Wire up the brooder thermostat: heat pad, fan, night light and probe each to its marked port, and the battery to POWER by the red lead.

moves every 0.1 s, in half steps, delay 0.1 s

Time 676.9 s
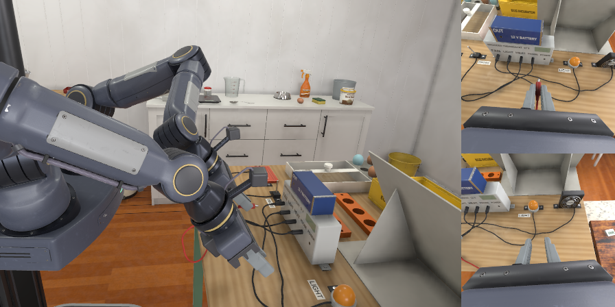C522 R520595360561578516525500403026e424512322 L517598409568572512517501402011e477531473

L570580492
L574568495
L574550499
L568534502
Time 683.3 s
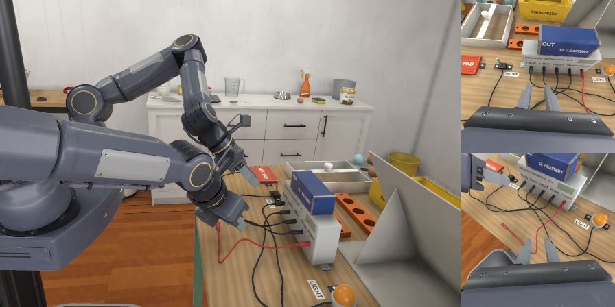C522 R508601400539578548578500437026e435529317 L521598449566575508513500401026e472524509

R478526570500464500500 L446480593500504504500
R478528570500464500500 L447482594
R479532568501466502500 L450486591500502504500
R480538565501464502500 L449488594502502504500e375442568
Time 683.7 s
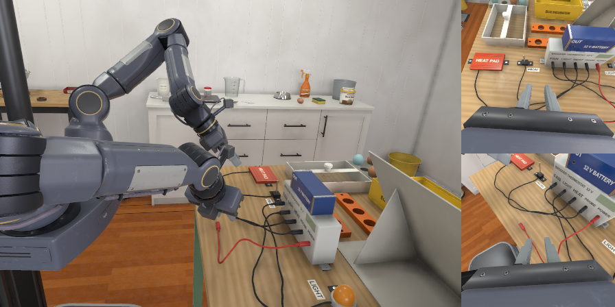C522 R502607418523578558593500463026e449541319 L508593473564576507510500401026e450510530

R483540551500464500500 L452496588502502504500
R486538539500466500500 L457504579500502504500
R490534524500472500500 L469514559500502504500
R495530513500478500500 L479522542
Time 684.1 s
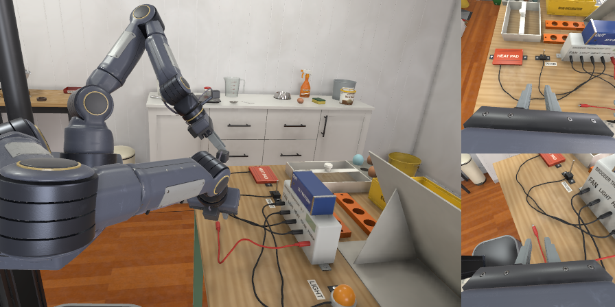C522 R499614427509578562599500485026e456550322 L499592488563578506509500400026e434503537

R501518502 L493518518
R504508498501496502500
L503504497500500500500
hold
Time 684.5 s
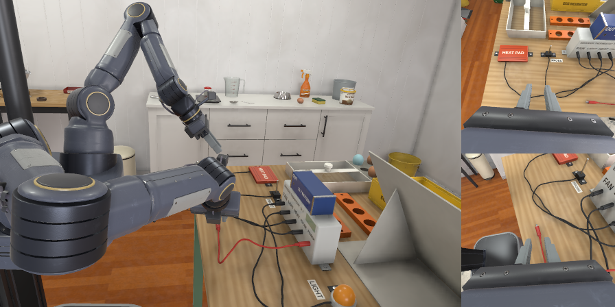C522 R498616428504578563600501493026e458555323 L497595492562578506508500400026e428502538

hold
R502504499
R504514514500494500500
R506528530500488500500
R506540541500482500500
